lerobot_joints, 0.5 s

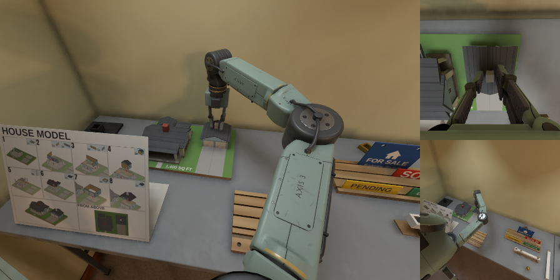R joints 10 103 -89 70 -79 95 45, 788 264 870, 0 0 -100, 27 -96 0, 27. Torso joints 581. Base. Camera 232 35 1317, 67 31 -67, 42 -91 0
{"j1.pos": 10.5, "j2.pos": 102.5, "j3.pos": -89.2, "j4.pos": 69.9, "j5.pos": -78.6, "j6.pos": 94.7, "j7.pos": 44.7, "grip.pos": 23, "t1.pos": 580.5, "forward.pos": 0.0, "left.pos": 0.0, "turn_left.pos": 0.0}

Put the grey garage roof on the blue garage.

{"j1.pos": 10.1, "j2.pos": 103.7, "j3.pos": -88.5, "j4.pos": 68.9, "j5.pos": -77.9, "j6.pos": 96.0, "j7.pos": 44.3, "grip.pos": 59, "t1.pos": 580.5, "forward.pos": 0.0, "left.pos": 0.0, "turn_left.pos": 0.0}
